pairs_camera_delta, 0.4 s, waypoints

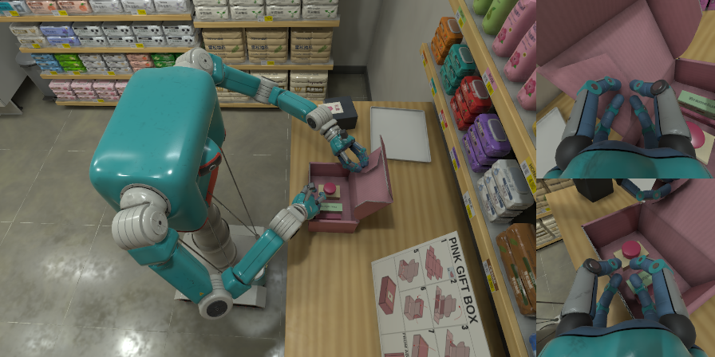R 157 57 1065, 51 -34 79, 39 91 14, 21, tips 0 -17 124, 17 0 123, 0 17 123, -16 0 123. L 304 -41 1067, 61 77 -18, -61 32 -72, 16, tips 0 17 123, 18 0 123, 0 -12 121, -17 0 123. Base. Camera 1891, -5 -54 -84

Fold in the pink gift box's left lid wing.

R: position x=+1 y=+9 z=+13 rotation rx=-1.0 ry=-0.3 rz=+0.2 thumb thumb_x=+0 thumb_y=+0 thumb_z=+0 index index_x=+0 index_y=+0 index_z=+0 middle middle_x=+0 middle_y=+0 middle_z=+0 ring ring_x=-39 ring_y=+0 ring_z=+4 | L: position x=-23 y=-7 z=+4 rotation rx=+0.1 ry=-0.1 rz=+0.9 grip=+9 thumb thumb_x=+0 thumb_y=+0 thumb_z=+0 index index_x=+0 index_y=+0 index_z=+0 middle middle_x=+0 middle_y=-9 middle_z=+3 ring ring_x=-1 ring_y=+0 ring_z=+1 | base forward=+0 left=+0 turn_left=+0.0
